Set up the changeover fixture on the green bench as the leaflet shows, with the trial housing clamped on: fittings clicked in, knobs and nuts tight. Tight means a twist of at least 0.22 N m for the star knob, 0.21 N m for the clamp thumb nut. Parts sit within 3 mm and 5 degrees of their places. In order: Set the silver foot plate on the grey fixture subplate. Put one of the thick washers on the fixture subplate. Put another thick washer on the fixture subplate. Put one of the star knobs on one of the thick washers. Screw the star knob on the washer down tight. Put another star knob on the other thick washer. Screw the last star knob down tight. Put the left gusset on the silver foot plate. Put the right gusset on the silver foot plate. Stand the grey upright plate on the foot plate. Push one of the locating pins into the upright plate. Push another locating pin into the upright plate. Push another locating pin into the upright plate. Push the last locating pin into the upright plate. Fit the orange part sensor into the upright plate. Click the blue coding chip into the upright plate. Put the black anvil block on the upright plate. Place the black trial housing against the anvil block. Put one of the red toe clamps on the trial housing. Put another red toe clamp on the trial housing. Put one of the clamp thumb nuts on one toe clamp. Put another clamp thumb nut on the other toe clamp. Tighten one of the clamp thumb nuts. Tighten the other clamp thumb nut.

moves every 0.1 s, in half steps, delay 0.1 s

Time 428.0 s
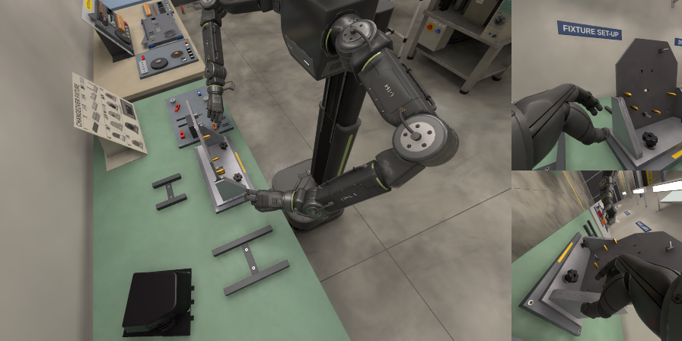C555 R441672435472592473527480406030t513510604i513569605m505537562r492534556l482533550e448594529 L482665343444562556583546532030t512482604i520439606m505439606r492466556l482467550e576597329

R463514559527490480500e488430452
R464522565529486476500e493464468
R465532571533484474500e492494473
R466552569532486476500e492522477
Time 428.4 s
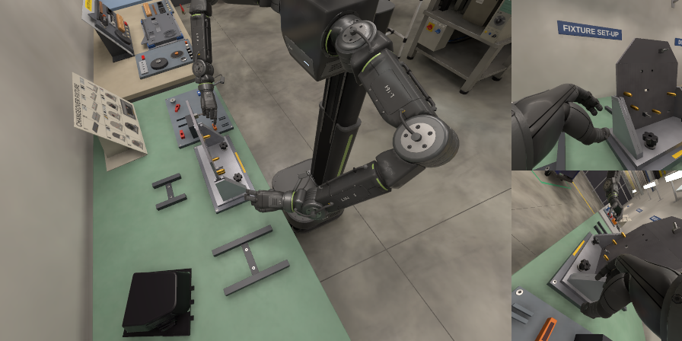C555 R435675445486598484532489406030t513510604i513569605m505537562r492534556l482533550e445580522 L482665343444562556583546532030t512482604i520439606m505439606r492466555l482467550e576597329

R472568556527490480500e491552481
R482572536516494487500e496562488
R491562520e499562494
R499540509e499544494
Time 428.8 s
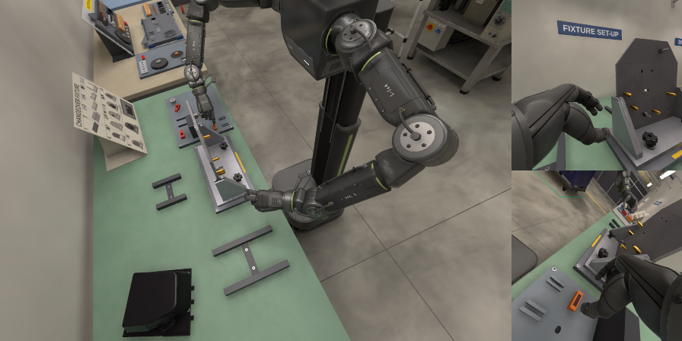C555 R431685454499600498537498407030t513510604i513569605m505537562r492534556l482533550e444586519 L482665343444562556583546532030t512482604i520439606m505439606r492466555l482467550e576597329

R501520506502500501500e502522501
hold
hold
hold
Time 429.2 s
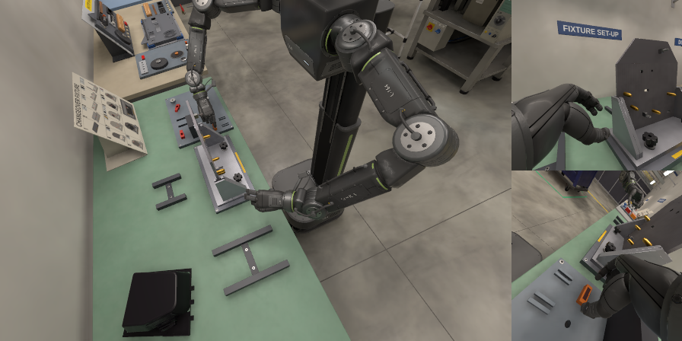C555 R431690456500600500538500407030t513510604i513569605m505537562r492534556l482533550e444592519 L482665343444562556583546532030t512482604i520439606m505439606r492466555l482467550e576597329

hold
hold
R499512502
R494526501t500504500i500497500e502532497
R494536501t500506500i500495500e503542495
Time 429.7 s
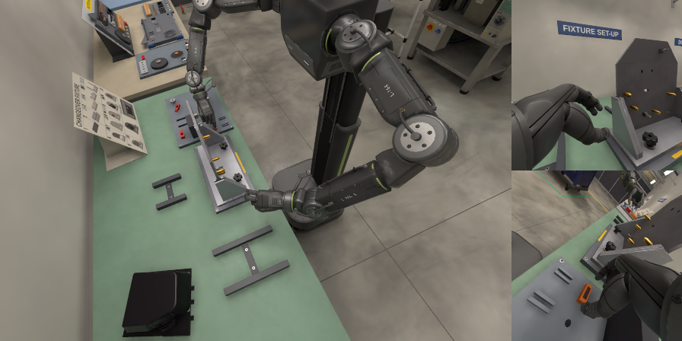C555 R430691455500600500538500407030t513510604i513569605m505537562r492534556l482533550e444592519 L482665343444562556583546532030t512482604i520439606m505439606r492466555l482467550e576597329

R497534500i500495500e503542495
R500522503t500504500i500495500e502528497
Rt500504500i500495500e501514498
Ri500495500
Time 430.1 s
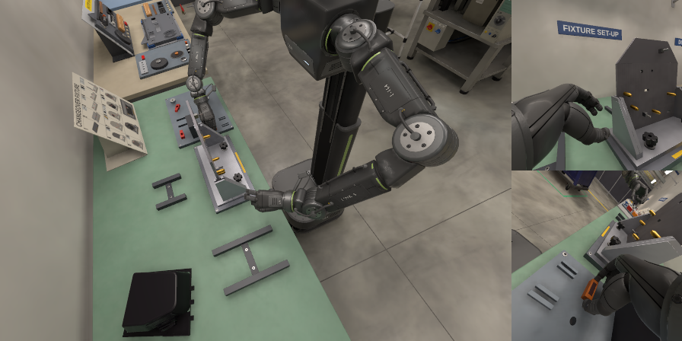C555 R429696455500600500538500407022t513516604i513563605m505537562r492534556l482533550e445598519 L482665343444562556583546532030t512482604i520439606m505439606r492466556l482467550e576597329

R502500501t500499500i500499500
Rt500508499i501490498m500500499r500500498l500500499
Rt501518496i502482495m500500497l500500498
R500500503t502524493i503477492r500500497l501500498
Ri503478493m500500497l501500498
Rt502524493i503477493m500500497r500500498l501500498
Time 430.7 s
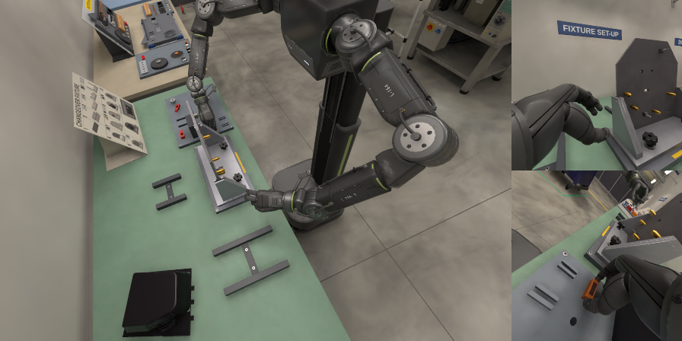C555 R429696455500600500538500407018t513518604i513561605m505537560r492534554l482533548e445598519 L482665343444562556583546532030t512482604i520439606m505439606r492466555l482467550e576597329

R500496503r500500498
R500484503i503476493m500500497r500500498l500500498e501496508
R500468503e503486517
R502448501m500500498r500500498l500500498e505480528
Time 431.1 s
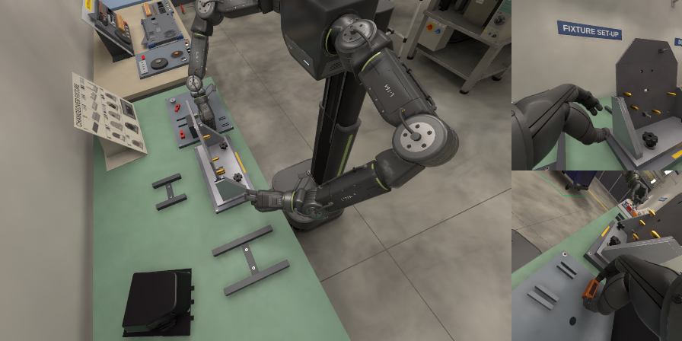C555 R429695455500600500538500407018t513518604i512561605m505537556r492534551l482533546e445598519 L482665343444562556583546532030t512482604i520439606m505439606r492466556l482467550e576597329

R506432499m500500498r500500498e505470531
R513422489496500509500e510462541
R522418476492500521500m500501498r500501498l500501499e509454536
R532424462488500534500e506450526
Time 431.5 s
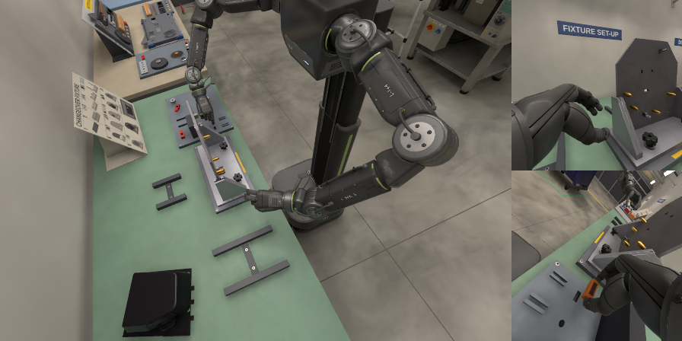C555 R430684454497600499538500407018t513518604i512561605m505537554r492534549l482533544e446593525 L482665343444562556583546532030t512482604i520439606m505439606r492466555l482467550e576597329

R538434453485500538500e500436503
R534448456485500536500e495430479
R537460462485496524500e496454482 L502498501
R532470472487496518500t501523493r499501499l500501499e506512519
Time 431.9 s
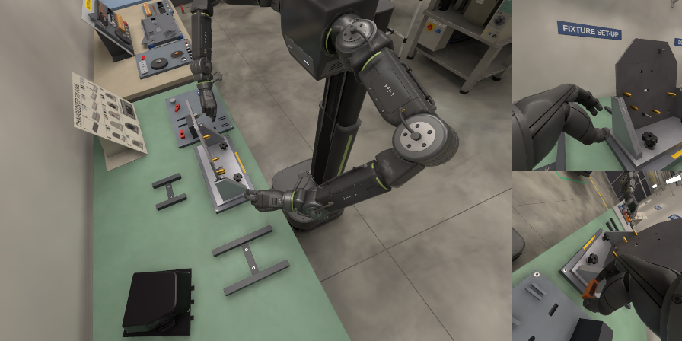C555 R435674447476597492537501407019t513518604i512561605m505538553r492534548l482534544e446583526 L482665343444562556583546532030t512482604i520439606m505439606r492466555l482467550e576597329

R525474479490498517500e515554548
R519474479491502523500e522574555 Le494500498
R524466470487502532500e526588550
R530454458484502540500e528598537
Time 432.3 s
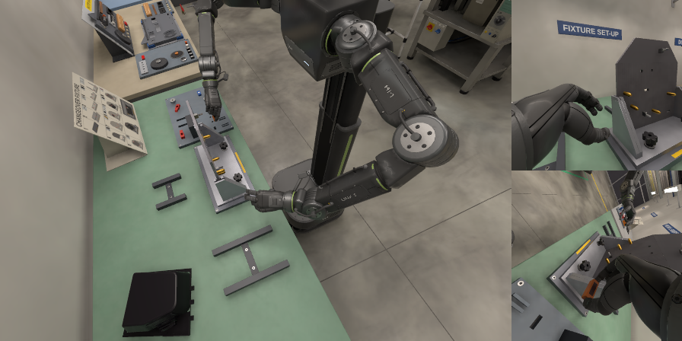C555 R439670442466593486539500408019t513518604i512561605m505538553r491535547l482535543e448587531 L482665344444562556583546532030t512482604i520439606m505439606r492466556l482467550e576597329

R534450448480502545500e532612528
R537450445479502547500e535620513
R535458444478502548500e536624494
R536468439479500547500e544638480
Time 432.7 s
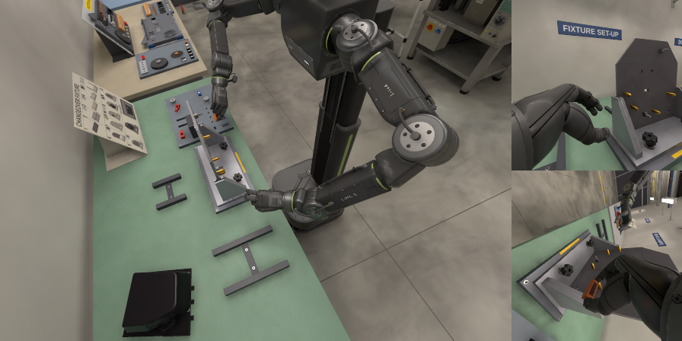C555 R444661433445581478538500408019t513518604i512561605m505538553r491535547l482535543e453604536 L482665343444562556583546532030t512482604i520439606m505439606r492466556l482467550e576596329

R532480444481498541500e580672474
R528488451484498533500e633708462
R522496459486500530500e695726440
R517502463488502531500e762724394
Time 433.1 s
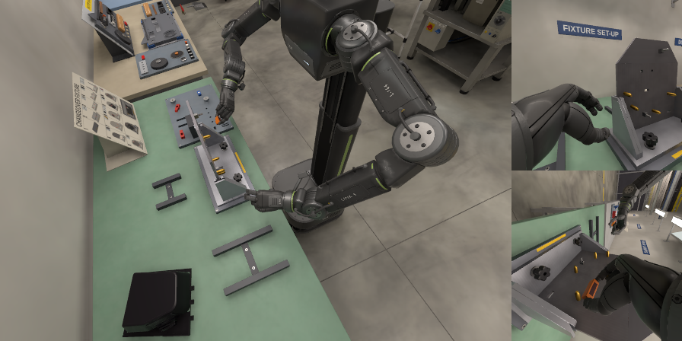C555 R449657423430564469540499408019t513518604i512561605m505538553r491535547l482535543e463630532 L482665343445562556583546532030t512482604i520439606m505439606r492466555l482467550e576596329

R515512464488504531500e816684342
R515524464490506532500e815616319
R518530457489506536500e763546336
R523528443485506541500e687504378
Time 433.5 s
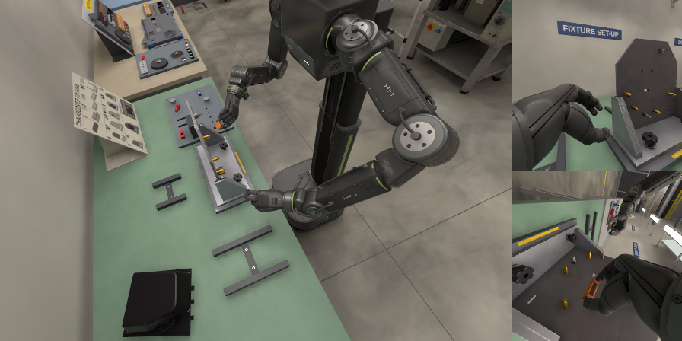C555 R451658416420549465540499408019t513518604i512561605m505538553r491535547l482535543e507662511 L483665343444562556583546532030t512482604i520439606m505439606r492466556l482467550e576596329

R525524430483504544500e616490423
R526520423481502548500e561490455
R525518420481500548500
R523518419481500548500
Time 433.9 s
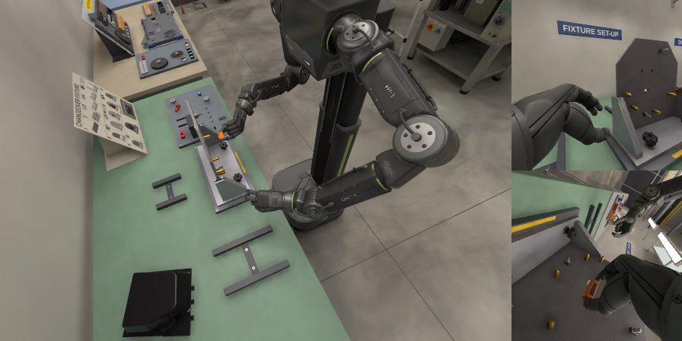C555 R453662405410525464537500407019t513518604i512561605m505538553r491535547l482535543e531663496 L482665343444562556583546532030t512482604i520439606m505439606r492466556l482467550e576596329

R507514424484498540500
R483510434486498530500
R461504448492498519500
R453500462
